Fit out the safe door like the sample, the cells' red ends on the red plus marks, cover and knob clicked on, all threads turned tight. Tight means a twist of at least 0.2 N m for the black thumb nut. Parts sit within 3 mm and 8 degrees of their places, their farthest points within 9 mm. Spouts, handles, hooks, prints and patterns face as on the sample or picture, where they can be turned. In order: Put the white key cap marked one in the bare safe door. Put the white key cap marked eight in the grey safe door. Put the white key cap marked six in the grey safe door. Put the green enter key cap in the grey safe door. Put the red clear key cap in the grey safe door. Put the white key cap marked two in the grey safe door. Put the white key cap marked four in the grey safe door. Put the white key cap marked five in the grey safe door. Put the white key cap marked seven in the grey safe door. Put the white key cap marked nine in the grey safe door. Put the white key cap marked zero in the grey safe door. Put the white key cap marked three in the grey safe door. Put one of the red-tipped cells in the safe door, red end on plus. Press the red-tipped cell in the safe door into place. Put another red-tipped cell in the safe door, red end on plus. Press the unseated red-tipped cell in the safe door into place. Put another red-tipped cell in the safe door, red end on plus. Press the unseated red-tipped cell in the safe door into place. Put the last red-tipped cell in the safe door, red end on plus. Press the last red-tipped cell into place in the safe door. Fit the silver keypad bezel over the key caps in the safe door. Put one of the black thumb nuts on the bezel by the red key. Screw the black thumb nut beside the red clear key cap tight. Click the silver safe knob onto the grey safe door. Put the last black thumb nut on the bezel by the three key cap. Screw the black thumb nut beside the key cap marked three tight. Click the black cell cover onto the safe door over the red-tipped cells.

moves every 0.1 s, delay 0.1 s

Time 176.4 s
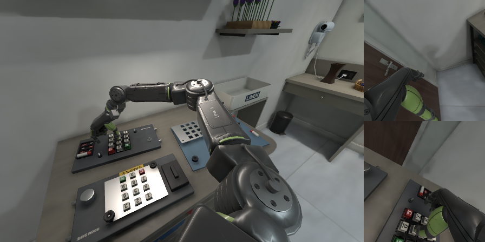C535 R423603355499600500402499479040t515509624i515585625m506544574r490540566l479539559e520550350 L362566188500600500581500441096t515512623i521394624m504394625r487393622l472396602e414562122 E446535

R569499529500517500500
R569499529500517499500e562508490
R569499529499517499500e560512485
R569499529499518500500e555516481
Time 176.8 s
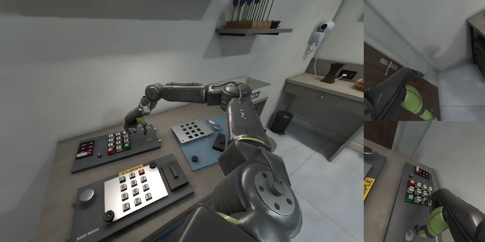C535 R452603368499600500400499504040t515509624i515584625m506544574r490540566l479539559e549552349 L362565188500600500581500441096t515512623i521394624m504394625r487393622l472396602e414562122 E446535

R569500530500518499500
R568500529500517499500
R568499530500517499500
R569499530500517499500
